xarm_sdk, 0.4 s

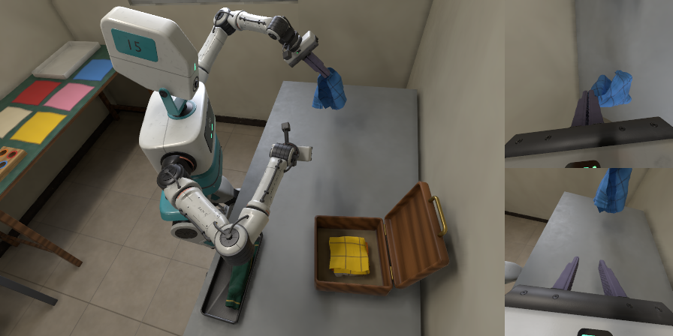R 461 -50 196, 28 65 -71, 94 -32 7, 49. L 596 205 340, 65 -10 -75, -74 11 -66, 3. Base. Camera 380 -800 1052, -9 63 -77, 99 -3 -15
right.set_servo_cartesian([460.9, -50.4, 195.6, 174.4, -44.8, 74.9])
right.set_gripper_position(323)
left.set_servo_cartesian([595.5, 205.0, 339.5, -138.6, 0.1, -98.5])
left.set_gripper_position(17)
base.move(0.0, 0.0, 0.0)

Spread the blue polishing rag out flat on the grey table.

right.set_servo_cartesian([460.8, -48.6, 196.2, 172.4, -50.0, 77.7])
left.set_servo_cartesian([566.7, 189.5, 373.3, -139.5, -0.2, -100.2])
left.set_gripper_position(0)
